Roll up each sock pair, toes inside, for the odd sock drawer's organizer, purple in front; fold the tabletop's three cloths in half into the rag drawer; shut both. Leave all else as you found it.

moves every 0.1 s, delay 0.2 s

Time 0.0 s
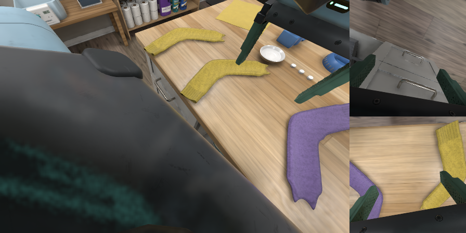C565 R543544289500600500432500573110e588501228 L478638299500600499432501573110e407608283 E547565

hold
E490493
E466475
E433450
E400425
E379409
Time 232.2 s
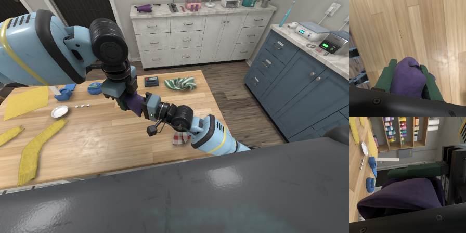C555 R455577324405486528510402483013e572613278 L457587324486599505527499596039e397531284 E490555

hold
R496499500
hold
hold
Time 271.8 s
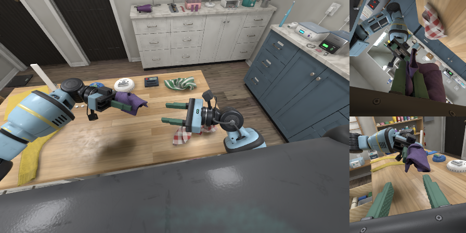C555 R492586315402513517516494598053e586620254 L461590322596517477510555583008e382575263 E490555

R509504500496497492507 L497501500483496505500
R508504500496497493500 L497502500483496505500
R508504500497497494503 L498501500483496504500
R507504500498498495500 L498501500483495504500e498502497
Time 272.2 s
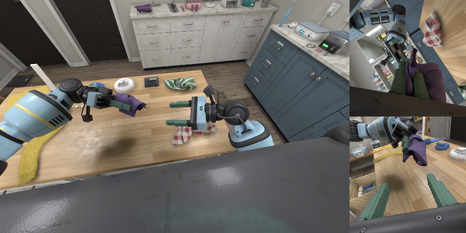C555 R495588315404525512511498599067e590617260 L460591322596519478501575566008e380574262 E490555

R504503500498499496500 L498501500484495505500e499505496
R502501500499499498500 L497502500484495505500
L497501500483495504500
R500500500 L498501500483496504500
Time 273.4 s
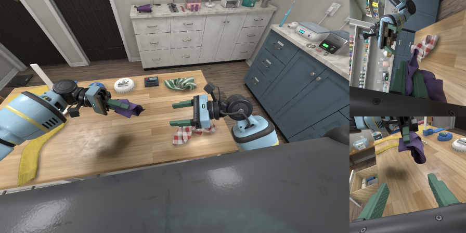C555 R498589315405531509509500600070e592615262 L457593322596523483476597494008e377572259 E490555

L498501500484495504500
L498501500484494503500
L498501500483494503500e499502497
L497502500483495504500
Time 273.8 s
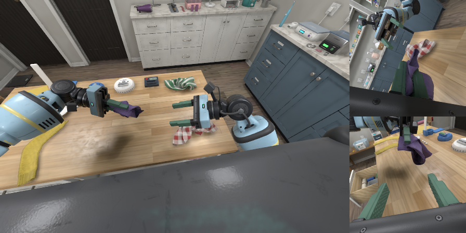C555 R497589315405531509509500600070e592615262 L456593322596524485472591468008e376571259 E490555

L497502500483495504500
L497501501483494504500
L498501500484494503500
L498501500484495503500
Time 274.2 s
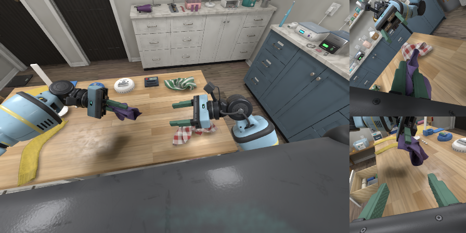C555 R497589315405531509509500600070e592615262 L455594322596526486471579447008e376571258 E490555

L498501500483495503500
L497501500483494503500
L497501500483494503500e498502496
L497501500483494503500
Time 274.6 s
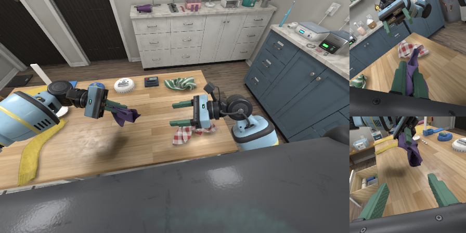C555 R497589315405531509509500600070e592615262 L454594323596527487473562427008e375569258 E490555

L498502500484494503500
L498501500484494503500
L498501500483494503500
L497501500483493503500
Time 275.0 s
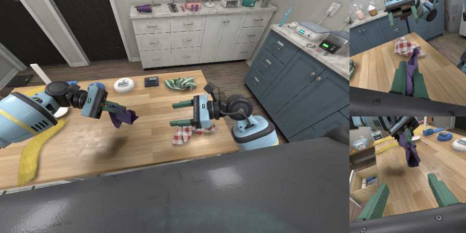C555 R498589315405531509509500600070e592615262 L452595322595528489479538410008e373568256 E490555

L497501500484494503500
L498501500489496502500
hold
hold
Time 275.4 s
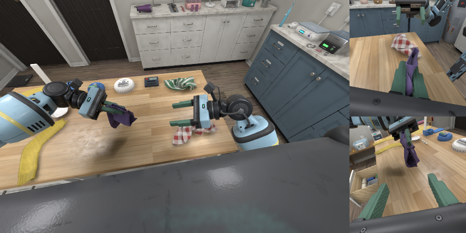C555 R498589315405531509509500600070e592615262 L451595322595530491485516402008e373567256 E490555

L499500500494498501500
L499501500488496502500
L499501500489496502500e499501498
L499501500493497501500
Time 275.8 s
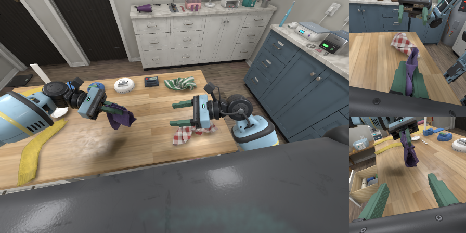C555 R498589315405531509509500600070e592615262 L451595322595530491488509401008e372566256 E490555

hold
L500499500499499500500
hold
L500500500
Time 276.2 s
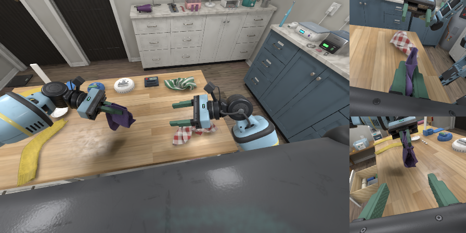C555 R498589315405531509509500600070e592615262 L451595322595531492491500400008e372566255 E490555

hold
hold
hold
hold
hold
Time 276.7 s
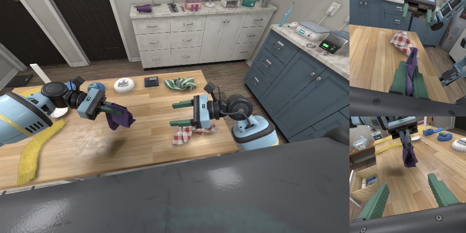C555 R498589315405531509509500600070e592615262 L451595322595531492492500400008e372566255 E490555

hold
L500503500
L500507500
L500512500
L500516500
L500519501
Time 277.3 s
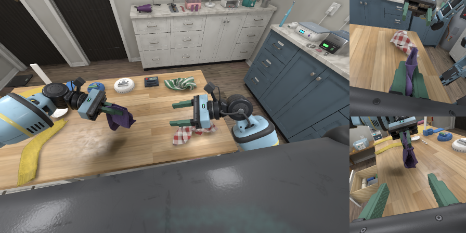C555 R498589315405531509509500600070e592615262 L451597322595531492492500400008e373568255 E490555

L500519502499500501500
L500518505499500502500
L500517507498499503500
L500516509498499504500
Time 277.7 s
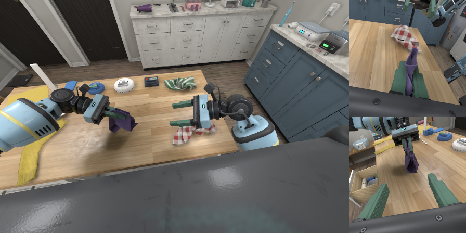C555 R498589315405531509509500600070e592615262 L451605323595532492491499400008e375571257 E490555

L501515510498499504500
L501514510497499504500
L501513510496498504500
L500513512496498504500
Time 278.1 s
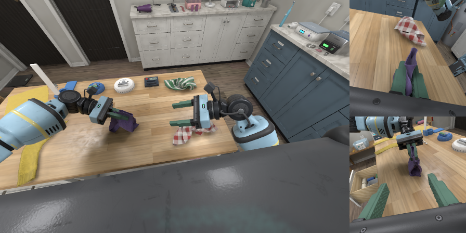C555 R498589315405531509509500600070e592615262 L451612327593536492493496400008e378573260 E490555

L501513513496498503500
L501512513496498503500
L501512512496498504500
L501511512496498503500
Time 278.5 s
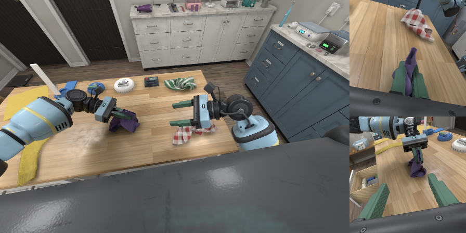C555 R498589315405531509509500600070e592615262 L451617331591540492495491401008e382573264 E490555

L501511512497498502500
L501510513
L501509512499499501500
L501508512
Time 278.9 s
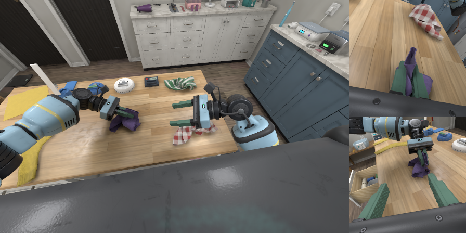C555 R498589315405531509509500600070e592615262 L452623337590543492498485401008e389575270 E490555

L501508511
L501505508
L500503505
hold
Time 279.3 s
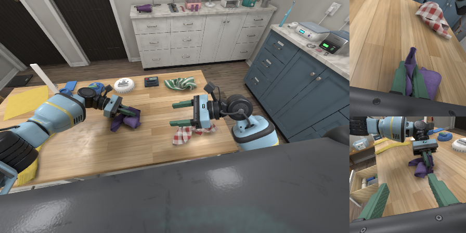C555 R498589315405531509509500600070e592615262 L452626342590544492499484401008e395576274 E490555

L500501500
hold
hold
hold
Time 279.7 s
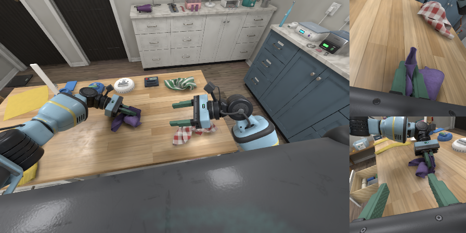C555 R498589315405531509509500600070e592615262 L452627343590544492499484401008e395576275 E490555

L503499501
L507498501
L513496502
L517495503
L521495505e507496507
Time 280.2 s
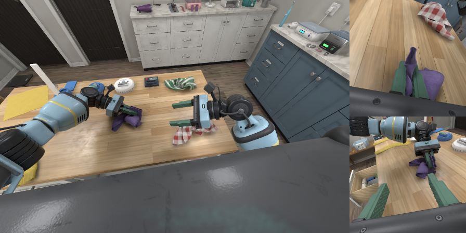C555 R498589315405531509509500600070e592615262 L455626343590544492499484401008e396576275 E490555

L523496505
L523498505
L523501505
L524501506
